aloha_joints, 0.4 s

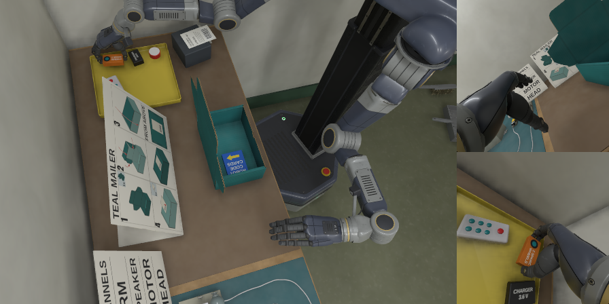R joints 36 47 -15 47 11 -57 0, 626 -498 44, 0 0 -100, 90 -43 0, 69, tips 15 6 124, 23 90 125, 6 90 125, -10 41 57, -21 40 52. L joints 15 22 47 87 62 -97 -80, 486 355 140, 55 -34 -76, -66 39 -64, 96, tips 15 12 123, 21 -106 124, 4 -106 125, -13 -107 122, -28 -104 102. Torso joints 593. Base. Camera 781 410 1058, -28 -33 -90, -84 54 6
[0.260, 0.377, 0.827, 1.515, 1.088, -1.694, -1.390, 1.00, 0.015, 0.012, 0.123, 0.021, -0.106, 0.124, 0.004, -0.106, 0.125, -0.013, -0.107, 0.122, -0.028, -0.104, 0.102, 0.636, 0.826, -0.261, 0.828, 0.193, -0.988, -0.004, 0.71, 0.015, 0.006, 0.124, 0.023, 0.090, 0.125, 0.006, 0.090, 0.125, -0.010, 0.041, 0.057, -0.021, 0.040, 0.052, 0.593, 0.000, 0.000, 0.000]

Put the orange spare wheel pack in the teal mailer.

[0.260, 0.376, 0.828, 1.514, 1.088, -1.693, -1.391, 1.00, 0.015, 0.012, 0.123, 0.021, -0.106, 0.124, 0.004, -0.106, 0.125, -0.013, -0.107, 0.122, -0.028, -0.104, 0.102, 0.663, 0.662, -0.314, 1.226, 0.153, -1.211, 0.072, 0.56, 0.016, 0.022, 0.123, 0.023, 0.082, 0.125, 0.006, 0.081, 0.124, -0.010, 0.043, 0.056, -0.021, 0.041, 0.051, 0.594, 0.000, 0.000, 0.000]
